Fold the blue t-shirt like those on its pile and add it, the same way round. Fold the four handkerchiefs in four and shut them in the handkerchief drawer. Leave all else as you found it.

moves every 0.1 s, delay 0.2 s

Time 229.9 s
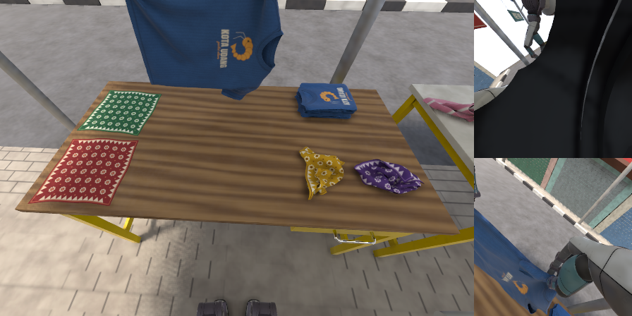C556 R520523417500600500482500598000t522551651i530570654m506565652e612494319 L429531419500600500401500486000t522448650i530430654m507434652e391530323 E500556

hold
hold
L500500500
R500500499
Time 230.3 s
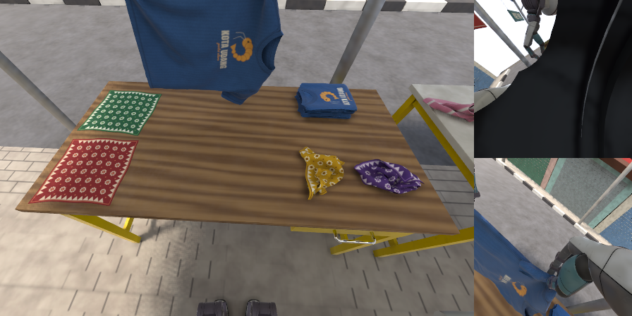C556 R520523417500600500482500598000t522551651i530570654m506565652e611494319 L429531419500600500401500486000t522448650i530430654m507434652e391530323 E500556

hold
hold
hold
hold
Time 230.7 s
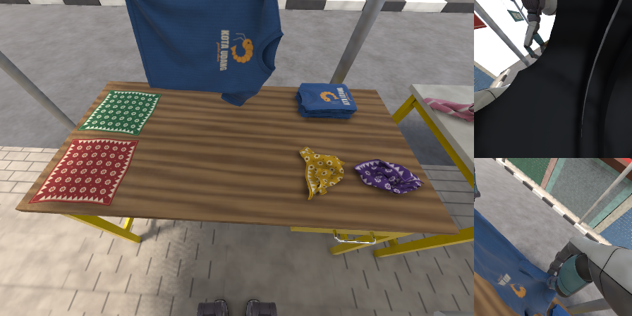C556 R520523417500600500482500598000t522551651i530570654m506565652e612494319 L429531419500600500401500486000t522448650i530430654m507434652e391530323 E500556

hold
hold
hold
hold
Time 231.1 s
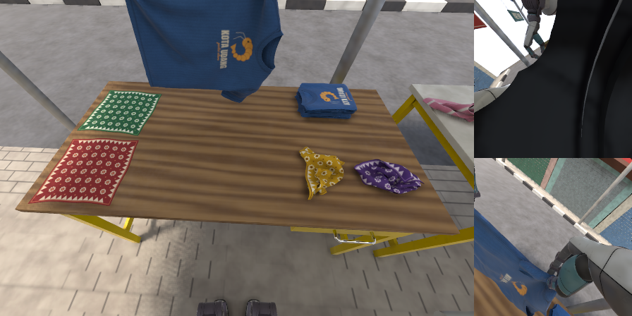C556 R520523417500600500482500598000t522551651i530570654m506565652e612494319 L429531419500600500401500486000t522448650i530430654m507434652e391530323 E500556

hold
hold
hold
hold
